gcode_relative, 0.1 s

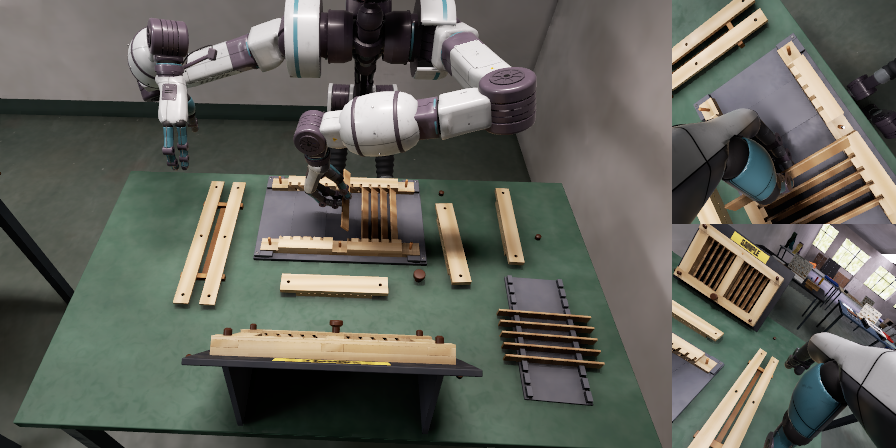R 501 -461 279, 0 -1 -100, 100 0 0, 119, tips 21 -14 152, 30 130 154, 6 130 155. L 502 -65 100, 0 71 -71, -1 71 71, 0, tips 21 -48 152, 33 -69 154, 8 -69 154. Base. Camera 1410 -53 1055, -64 -2 -76, -3 100 0

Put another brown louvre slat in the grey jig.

T2 G91 G1 X-0.6 Y1.8 Z-10.0 A0.0 B0.0 C0.0 S0.1
